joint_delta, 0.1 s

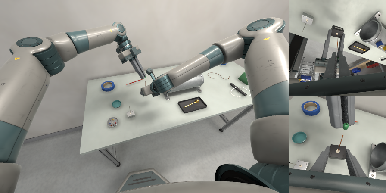R joints 105 32 -125 128 37 -59 -81, 616 -94 949, 61 21 -76, 33 -94 0, 49. L joints 97 9 -97 60 -44 85 97, 630 -81 1068, -43 -44 -79, 74 -67 -3, 7. Torso joints 719. Camera 135 -13 1442, 66 -10 -74, -15 -99 0

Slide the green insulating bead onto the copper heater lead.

R500498501501501498501492 L500504500506500498501499
